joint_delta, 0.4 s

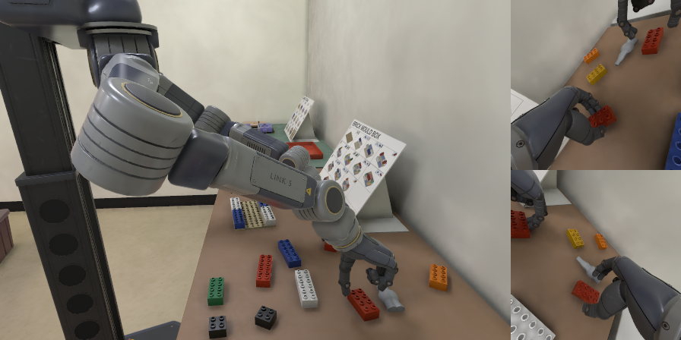R joints 86 74 -120 86 51 -26 33, 459 -442 53, 0 0 -100, 99 -11 0, 58, tips 15 11 125, 23 83 125, 7 83 126, -10 41 66, -22 39 60. L joints -30 57 -59 27 39 -36 14, 535 -233 23, 1 0 -100, -70 71 0, 26, tips 15 -27 124, 24 -68 125, 6 -68 125, -10 -40 65, -21 -39 58. Torso joints 638. Base. Camera 97 -820 465, 33 89 -32, 93 -36 -3

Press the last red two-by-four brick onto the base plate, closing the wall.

R500500501501498499501499t500500500i500500500m500500500r500500499l500500500 L560496466595514450496484t504465485i498518494m499517493r500500496l501499497 B500500500
